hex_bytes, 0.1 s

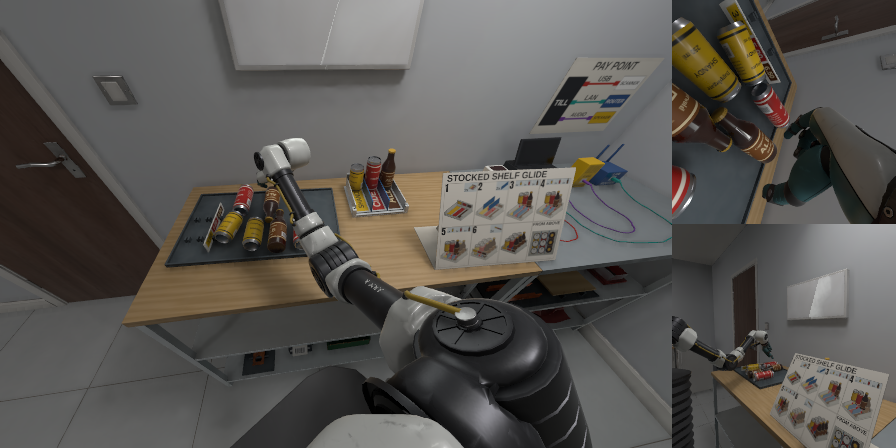R -196 452 644, 7 83 55, -100 3 7, 46, tips 15 5 124, 15 89 125, 7 43 74, -10 40 66, -22 39 60. Base. Head -40 43. Camera 602, 1 70 71, 100 -2 0

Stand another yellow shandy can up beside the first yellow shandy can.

8D98B27F57C48707A083F800800800800800800800800800800800800800800800800800800800800
